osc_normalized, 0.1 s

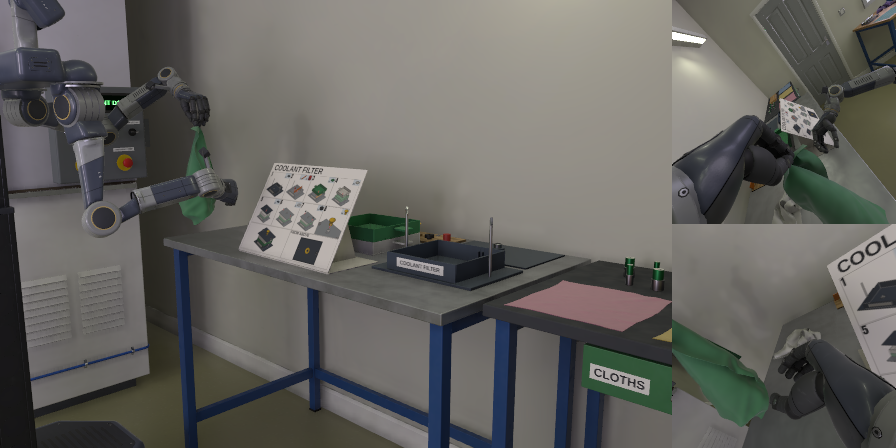R 519 -164 1032, 16 93 -34, 99 -17 0, 31, tips 15 23 125, 21 70 125, 4 69 125, -12 70 122, -28 72 109. L 558 3 1253, 1 -35 -94, -3 94 -35, 0, tips 18 -45 121, 22 -51 126, 5 -44 124, -12 -47 122, -27 -49 109. Base. Camera -565 -1869 1270, 68 72 -17, 72 -69 -1

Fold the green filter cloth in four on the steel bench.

[-0.042, -0.002, 0.002, 0.000, 0.000, 0.000, 0.34, 0.000, 0.000, 0.000, 0.000, 0.000, 0.000, 0.000, 0.000, 0.000, 0.000, 0.000, 0.000, 0.000, 0.000, 0.000, -0.041, 0.000, 0.002, 0.000, 0.000, 0.000, 1.00, 0.000, 0.000, 0.000, 0.000, 0.000, 0.000, 0.000, 0.000, 0.000, 0.000, 0.000, 0.000, 0.000, 0.000, 0.000, 0.039, 0.000, 0.000]
